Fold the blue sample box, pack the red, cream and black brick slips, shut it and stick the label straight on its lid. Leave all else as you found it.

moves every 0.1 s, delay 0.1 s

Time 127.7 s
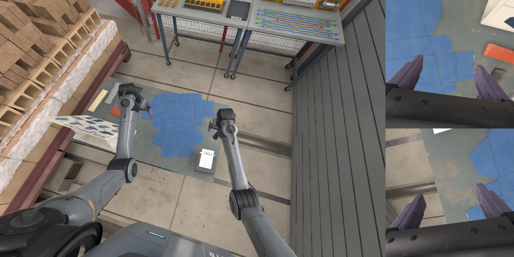C568 R542698323500600500404500527094e551640233 L427689352500600500404500528094e433642262 E516569

hold
E510497
E535491
E565483
E585477
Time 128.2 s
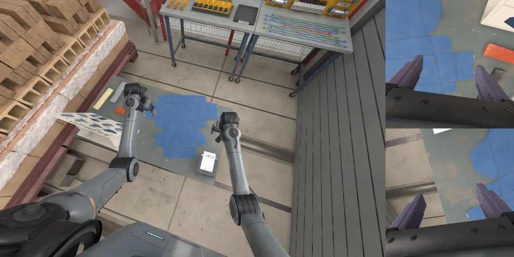C567 R553698317500600500408500539094e550640227 L442689360500600500408500539094e437643270 E523567

E585477
E563483
hold
hold
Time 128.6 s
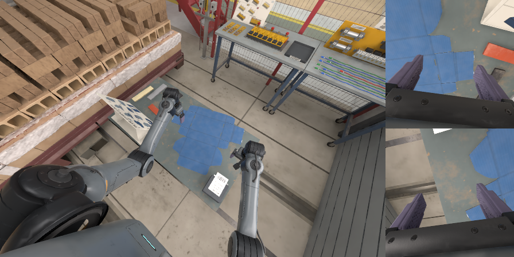C562 R574699297500600500424500565094e545641212 L482691371500600500424500565094e450644287 E540562

hold
hold
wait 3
B499503498
B498512492
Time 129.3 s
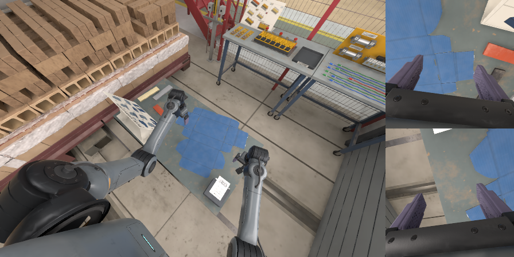C562 R575700296500600500425500566094e544641211 L484691371500600500425500566094e450644288 E541562

B496524483
B494535475
B492544468
B491552463
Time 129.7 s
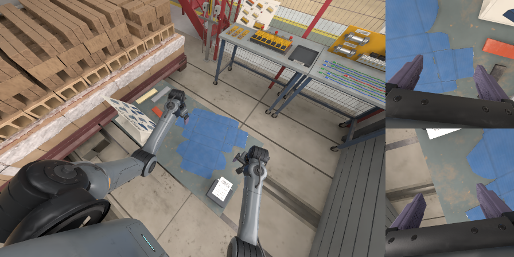C562 R575699296500600500425500566094e542641211 L484691371500600500425500566094e449644289 E541562

B490558459
B490562456
B490563455
B490562456
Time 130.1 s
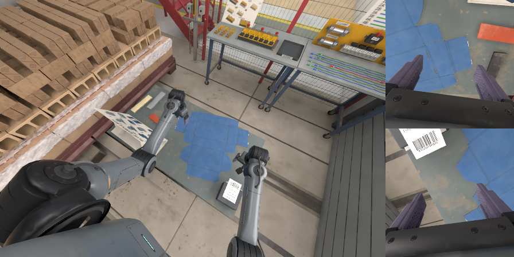C562 R575700296500600500425500566094e544641211 L484691371500600500425500566094e450644288 E541562

B490558458
B491553462
B492546467
B493537474
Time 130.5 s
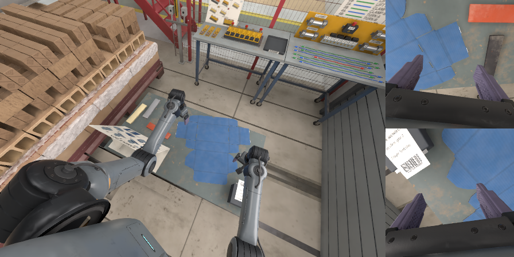C562 R575700296500600500425500566094e542641211 L484691372500600500425500566094e449644289 E541562

B495526481
B498514489
hold
hold
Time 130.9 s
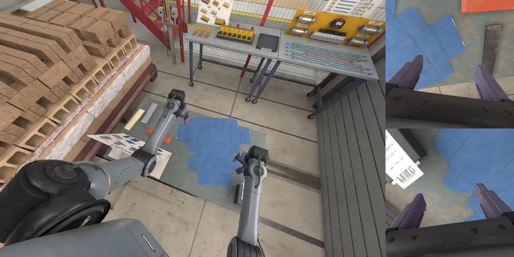C562 R575700296500600500425500566094e544641211 L484691372500600500425500566094e451644287 E541562

hold
hold
hold
hold
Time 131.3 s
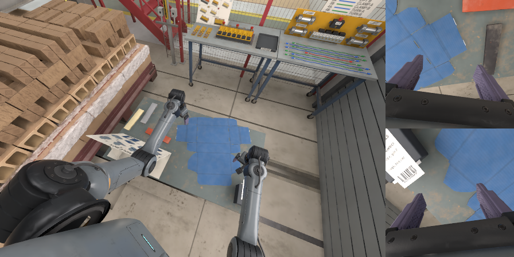C562 R575700296500600500425500566094e544641211 L484691371500600500425500566094e451644287 E541562

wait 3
Le505500499
hold
Le505498501
hold
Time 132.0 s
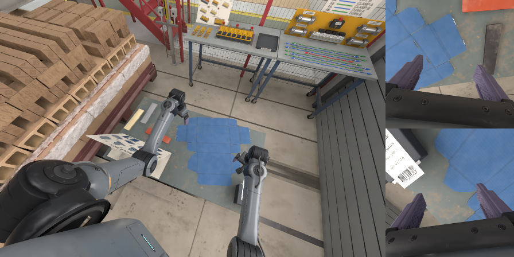C562 R575699296500600500425500566094e544641211 L484691371500600500425500566094e452644287 E541562

Le505497504
hold
R500500500500500500478 L501500500500500499460e506497505
R501498499502495495500 L510502495507509491460e506504489
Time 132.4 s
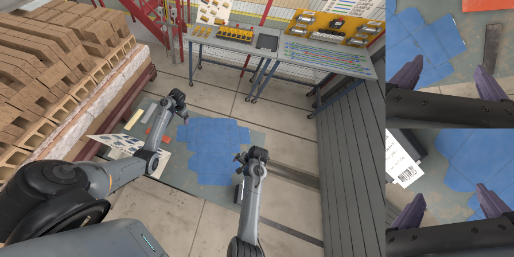C562 R575700296500600500425500566094e544641211 L484691371500600500425500566094e454643289 E541562

R503495498504489487500 L522504488516520481460e504514464
R502495494506486483500 L527507480520527476500e501516454
R501494495506485483500 L528506481523529476500e492513460
R501492498506485483500 L526503483525531481460e475512469
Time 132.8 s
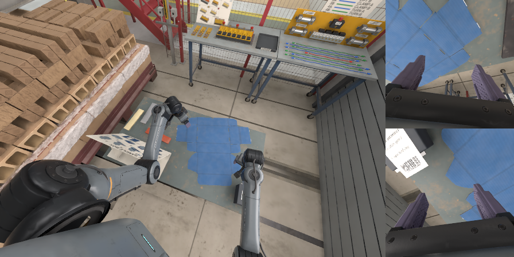C562 R576698295516599506417510555077e548644203 L492692367526595516444501583080e455647277 E541562

R501492499507485483500 L524503483526533487460e464510475
R501492498507484484500 L522503483528534493460e463506480
R501492498506485484500 L520503485530533498463e465504484
R501491498506485483500 L518502486530532502500e468502489
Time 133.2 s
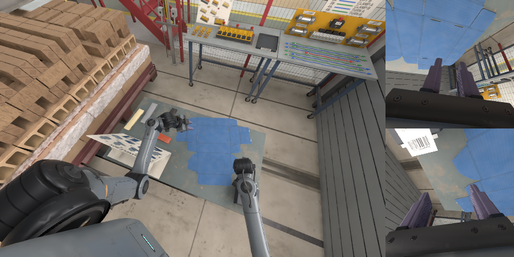C562 R576694294540588524411530534072e567642190 L504694358558576530494467594015e438652263 E541562

R500491498506485483500 L516502487531532504500e471500495
R500491498506485483500 L515503487531532507500e473498499
R498492498506485483500 L514504488531531509500e475497503
R498492498506484484500e535460520 L513503489531530511500e477496507
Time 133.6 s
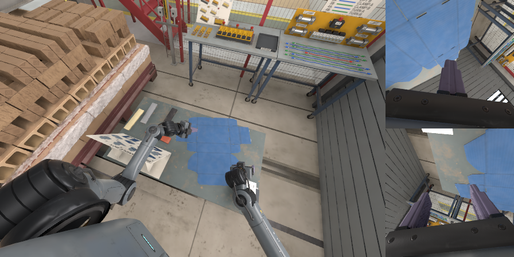C562 R576690293553575541415549520072e583632190 L510695353567567532533434567000e429651262 E541562

R498492497505484484500e524463526 L511504488531529512500e478495509
R497493496505485483500e514466533 L511504488530529513500e479494511
R497492497506485483500e504472537 L510504489530528514500e481494512
R500494498504490488500e499483526 L507502493522520510500
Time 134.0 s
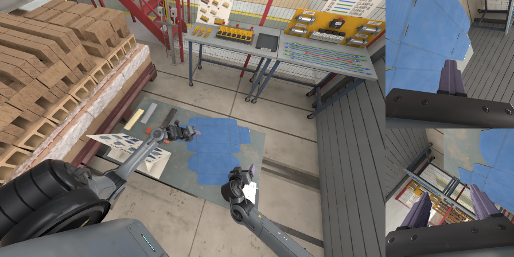C562 R575686292557553562429571505072e595612205 L516697347570564532568426501000e417648267 E541562

Re498494511
R500501499500499499500
hold
L500500500500500500500
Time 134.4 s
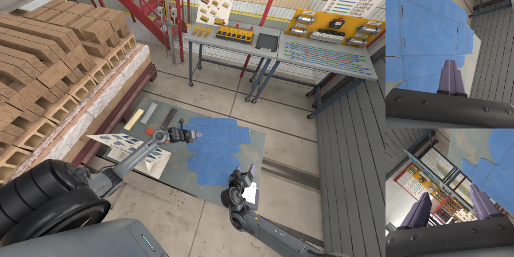C562 R576685292557547567435576502072e594610208 L517697345570564532571432483000e416648268 E541562

Le492496509
Le482490522
L500499501e477486529
Le479483531
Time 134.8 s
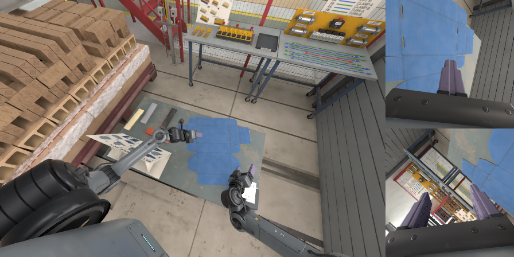C562 R575685292557547567435576502072e594610208 L517697345569564532571432483000e409644276 E541562

Le481481531
Le484480531
Le487480530
Le490479530
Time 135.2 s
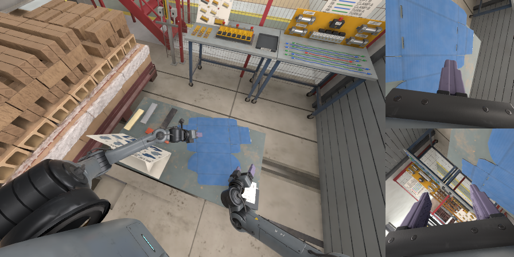C562 R575685292557547567435576502072e594610208 L518697345569564532571432483000e402635289 E541562

Le493479529
Le496479527
Le498479526
Le500479525
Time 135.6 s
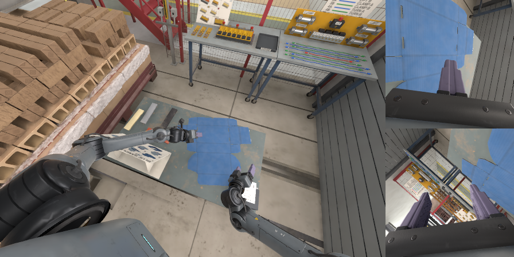C562 R576685292557547567435576502072e594610208 L518697345569564532571432483000e400626302 E541562

Le502480523
Le503481521
Le505482520
Le506482519
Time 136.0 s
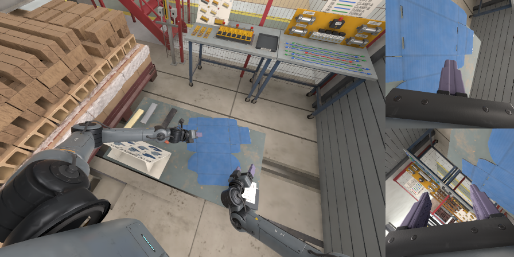C562 R575685292557547567435576502072e594610208 L517697345569564532571432483000e401620309 E541562

Le507483518
L500500501e508485516
Le508484515
Le509484515
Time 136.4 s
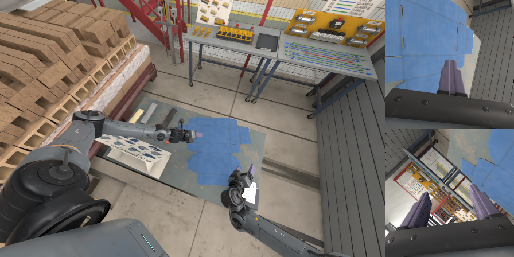C562 R575685292557547567435576502072e594610208 L517697345569564532571432483000e405610319 E541562

Le510485514
Le511486513
Le512485513
Le513485513
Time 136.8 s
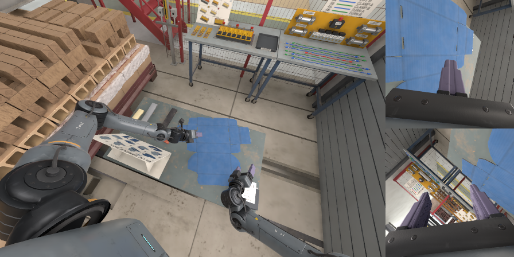C562 R575685292557547567435576502072e594610208 L517697345570564532571432483000e408606323 E541562

Le513486512
hold
hold
L500500499500500500500
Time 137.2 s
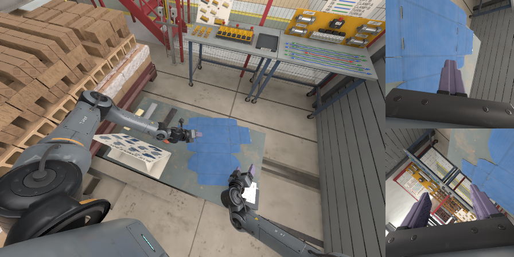C562 R575684292557547567435576502072e595610208 L517697346569564532571432483000e413600328 E541562

hold
L500500500
L500501500
R500505500e499506501 L500505500e502503501
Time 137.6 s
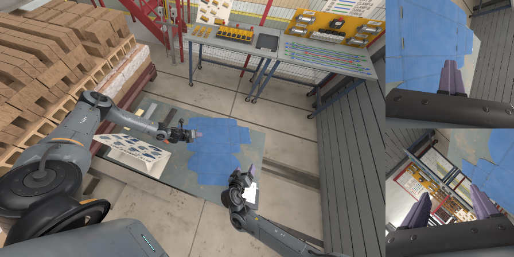C562 R575684292557547567435576502072e595610208 L517697345570564532571432483000e413600328 E541562

R500513500e499514501 L500513500e502511501
R499520500e499521501 L500520500e501519500
R500524500e498524500 L500525499e501523500
R500526500e498524500 L500525500e502524499
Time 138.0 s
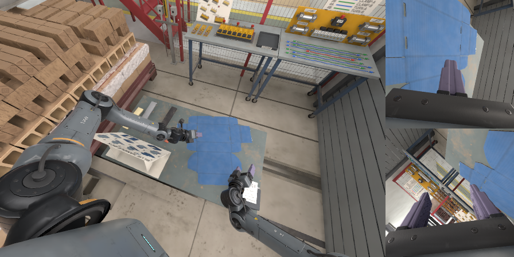C562 R575685292557547567435576502072e594611208 L517698345570564532571432483000e414600328 E541562

R500523500e499522501 L500522500e501522499
R500517500e501519501 L500517500e499518500
R501509500e502513501 L500510500e497513501
hold
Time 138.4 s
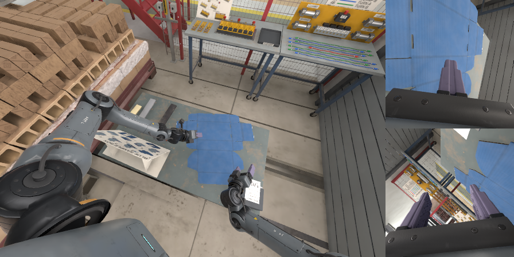C562 R575685291557547567435576502072e594610208 L517697345570564532571432483000e414600328 E541562

L500500501
hold
hold
hold
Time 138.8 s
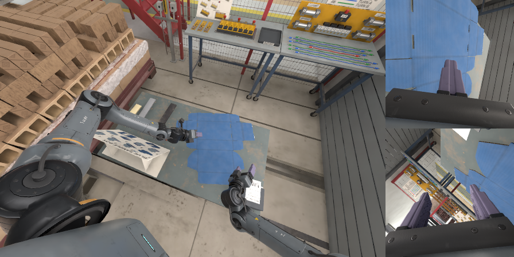C562 R576684292557547567435576502072e595610207 L517697345570564532571432483000e413600328 E541562

R473508500501503515500 L483512498493500515500e503486507
R447514501501506530500 L464522495486500530500e510477512
R439515501501507535500 L454523496485500536500
R441513501501507534500 L453524495485500537500
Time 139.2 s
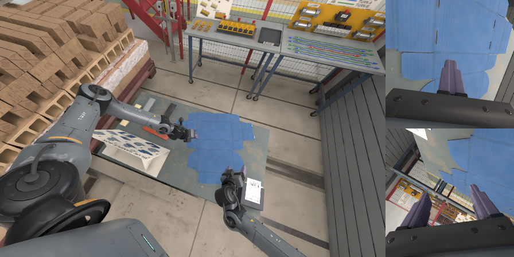C562 R557689292542564564413548509072e589624194 L505705344542588520591459491000e418593332 E541562

R442515499501506534500 L456526495485499536500
R442520500502506534500e456539465 L458528495485499534500
R458534500502505525500e464526480 L472527496490499523500
R479548500501502513500e475515494 L489524498496499510500
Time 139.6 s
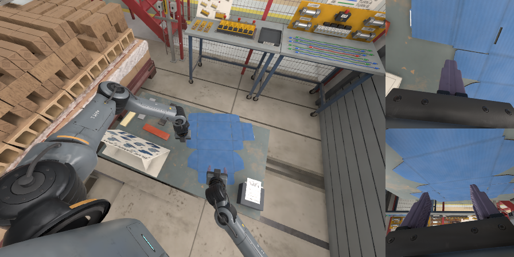C562 R536697292517576563402507517072e575638183 L489715342501600502600499496000e431595333 E541562

R492552500500500505500e483509502 L496517499
R497549499 L499507500
R499535500
R499520500
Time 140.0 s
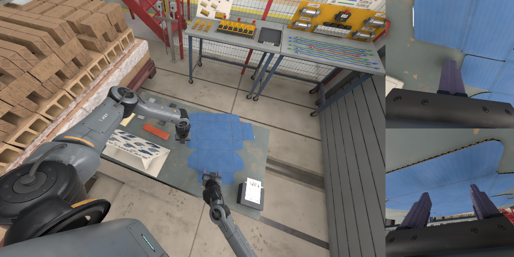C562 R532719292512577563402500518072e565644183 L488721342497600500600503496000e438599332 E541562

R501509499
hold
R501509498499500500500
hold
hold
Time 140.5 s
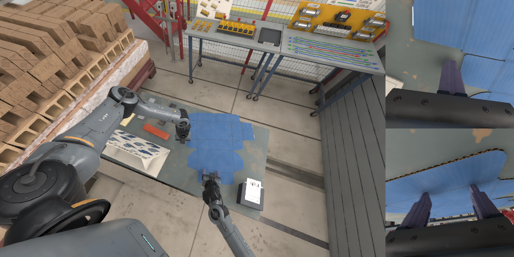C562 R532719292512576564402500518072e565644183 L488721342497600500600503496000e438599332 E541562

L501503500
L504507501500501500500
L507506500
L509503499
L510503499
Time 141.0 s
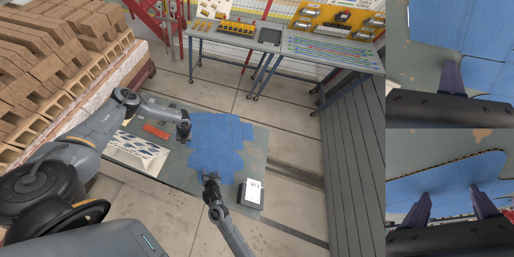C562 R532719292512576564402500518072e565644183 L489722342496600500600504496000e440600331 E541562

L511502499
L511497499
L507490499
L506484499
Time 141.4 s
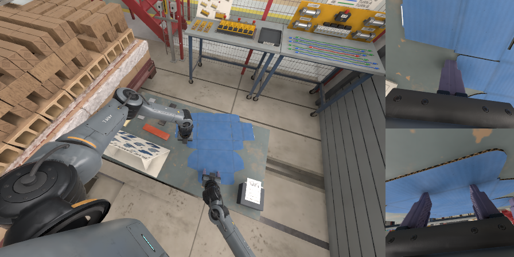C562 R532719292512576564402500519072e565644183 L491721342496600500600504496000e441600332 E541562

L508482499
L510481498
L513482498
L519484498
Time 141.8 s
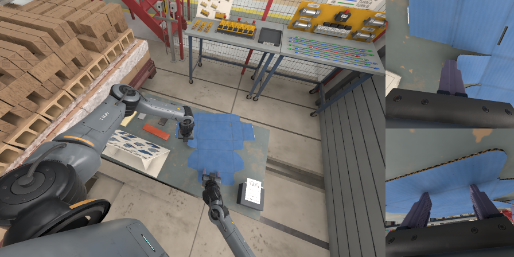C562 R533719292512576564402500519072e565644183 L493714342496600501600504496000e440597333 E541562

L524487497
L532492496
L538497495
L540503493e534505493
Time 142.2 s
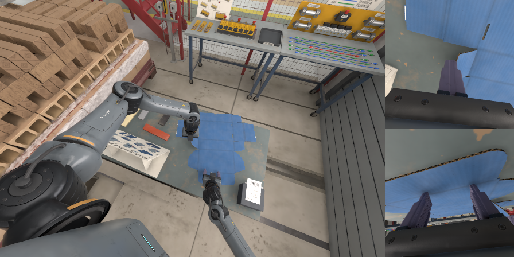C562 R533719293513576564402500520072e564644183 L503708342496600501600504496000e450595332 E541562

L530506497e532504492
L526510499
L524516499
L518521498
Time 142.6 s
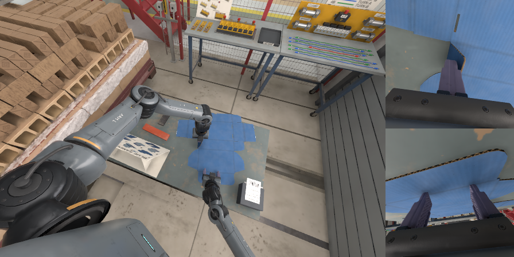C562 R533720293513576564402500520072e564644183 L516711341496600500600504496000e460597329 E541562

L512524498
L506520499
L502512499
L500505500
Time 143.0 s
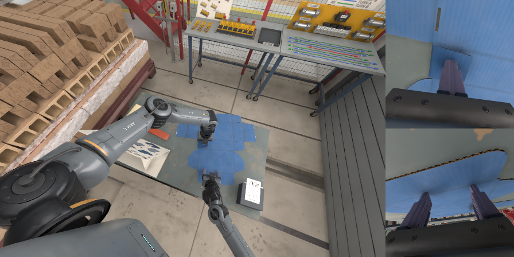C562 R533720293513576564402500520072e564644183 L523720341496600500600504496000e470604322 E541562

hold
hold
L506500500500501498540
L511497501500503496500
L515495501
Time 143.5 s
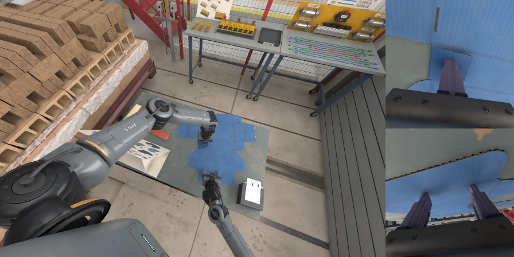C562 R533720293513576564402500520072e564644183 L523720341497600500600503495000e470604322 E541562

L510494499
L502490499
L495486500
L485484501
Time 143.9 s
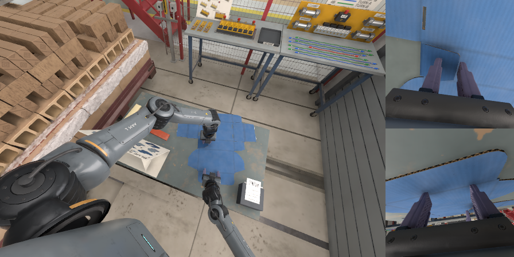C562 R533719293513576564402500520072e564644183 L527717341500600500600500493038e471602323 E541562

L476484501
L468489501
L468494501
L479498500
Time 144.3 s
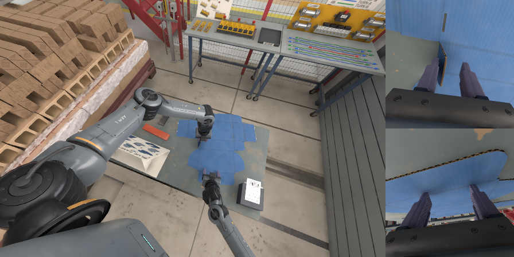C562 R533720293513576564402500520072e564644183 L518710342500600500600500493040e459597330 E541562

L493500500
L499501499
hold
hold
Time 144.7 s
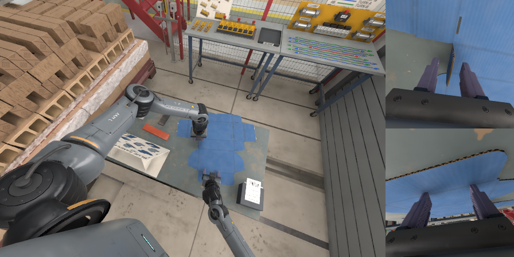C562 R533720293513576564402500520072e564644183 L513710342500600500600500493040e454597331 E541562

hold
L499501499
hold
L498501499
hold
L499501499
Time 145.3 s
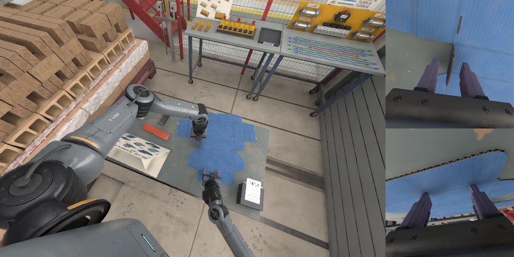C562 R533720293513576564402500520072e564644183 L513710342500600500600500493040e454597331 E541562

hold
L499500499500500500460
L499500499
hold
hold
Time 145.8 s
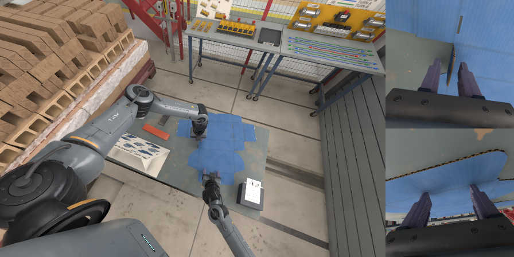C562 R533720293513576564402500520072e564644183 L513710342500600500600500493018e454597331 E541562

hold
hold
R498499497
R498481497 L499501499
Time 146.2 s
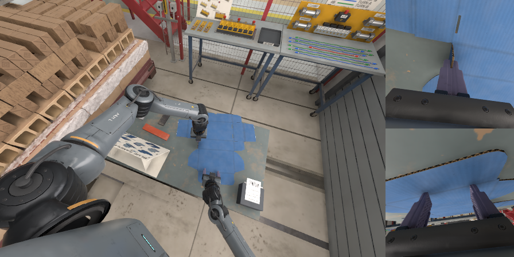C562 R533719292513576564402500519072e565644183 L513710342500600500600500493002e454597331 E541562

R499463499e514494494 L500501502500498501500
R502456500e515493495 L501501506500495500500
R503457499e512494494 L502501507500490500500
R504458497e511495492 L504501503500486500500
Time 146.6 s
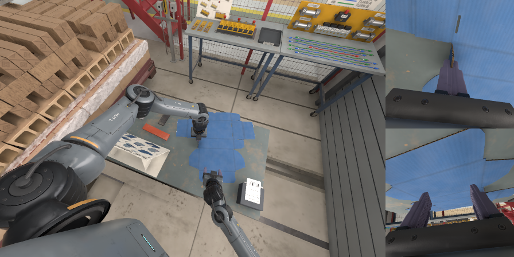C562 R533701292512577563402500518072e570642180 L513710344500600500600500501002e455597331 E541562

R513466493 L509501495500484500500
R526479486 L515501489500480500500
R534490480 L520501484500477500500
R537496478 L524501479500475500500
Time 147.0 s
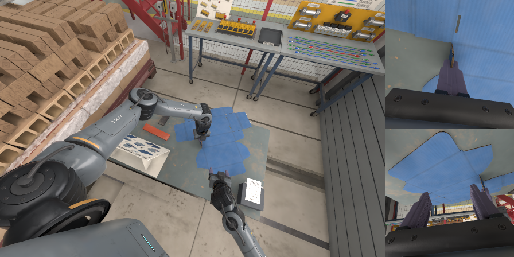C562 R543690286512577563402500518072e576639170 L519710340500600500595500531002e459600329 E541562

R538500478 L525501476500474500500
R538501479e517484473 L524501473500473500500e518508490
R538500479e518482475 L524501471500472500500
R538500479e516481476 L525501471500473500500
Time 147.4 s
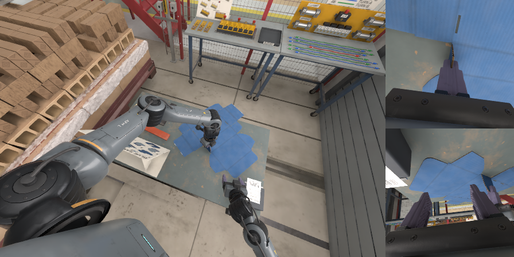C562 R560690277512576563402500518072e583632158 L530710328500600500574500567002e466604324 E541562

R537501478e515481476 L525501471500473500500
R538500478e515480478 L524501472500473500500
R538500478e514478479 L524501475500474499500
R538500478 L524501477500475500500
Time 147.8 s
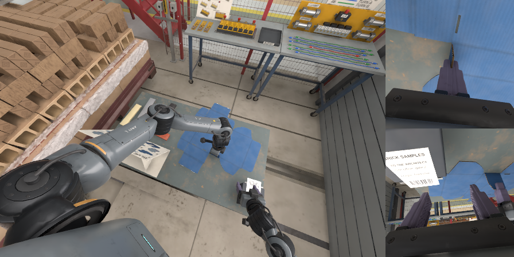C562 R577690267512577563402500518072e590623148 L541709316500600500540500592002e475609317 E541562

R538501478 L523501480500476500500
R538500478 L522501482500477500500
R537500479 L519501485500478500500
R538500478 L518501487500479500500
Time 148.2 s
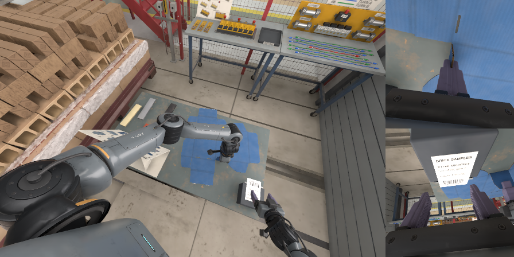C562 R593690257512577563402500518072e594614140 L551710308500600500504500600002e484612309 E541562

R529500483 L516501489500481500500
R513501492 L515501492500483500500
L512501494500484500500
R499500500 L510501496500485500500
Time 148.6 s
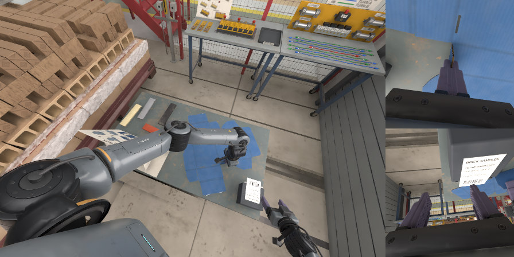C562 R601690253512577563402500518072e595610137 L557710305500600500480500598002e489612304 E541562

L508501497500489500500
hold
hold
hold
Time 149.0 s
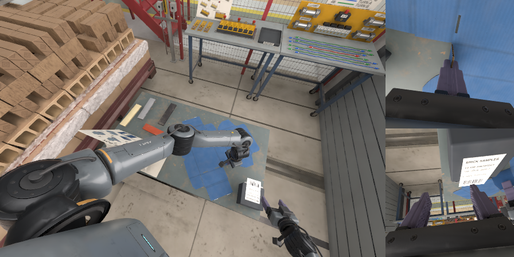C562 R601690253512577563402500518072e595609137 L560710304500600500467500594002e492612301 E541562

R500500500500500500478 L500501500500500500523
hold
hold
hold
hold
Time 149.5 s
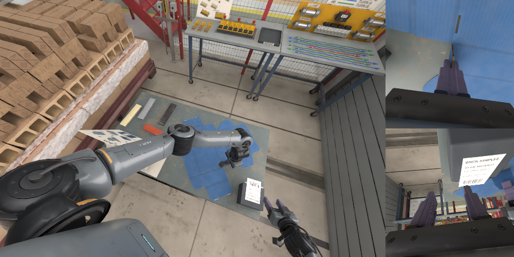C562 R601690253512577563402500518050e595609137 L560710303500600500467500594017e492612301 E541562

L500500501
hold
hold
L498489506501500498500
